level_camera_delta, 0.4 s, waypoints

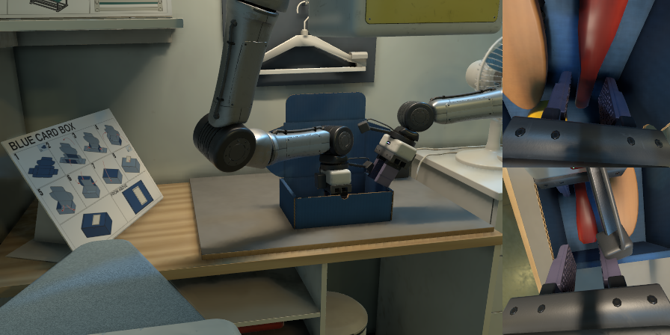R 316 365 1120, -47 88 -7, -15 0 99, 31. L 205 439 1104, 5 99 -11, 15 -12 -98, 37. Base. Camera 479, 0 28 96, 100 2 0

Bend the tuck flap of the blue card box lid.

R500505500500500500500 L491415501500500499500 B500500500
